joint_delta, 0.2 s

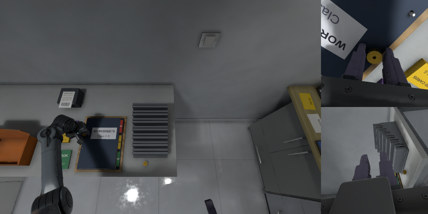R joints -44 35 -57 88 71 43 121, 108 -211 151, 97 25 -3, 0 -10 -99, 20. L joints 10 15 23 65 -49 -76 50, 438 449 40, 0 0 -100, -47 88 0, 32. Torso joints 618. Base. Head 0 66. Camera 220 0 922, 41 0 -91, 0 -100 0

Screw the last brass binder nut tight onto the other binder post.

L490460528532619468628500 B500500500
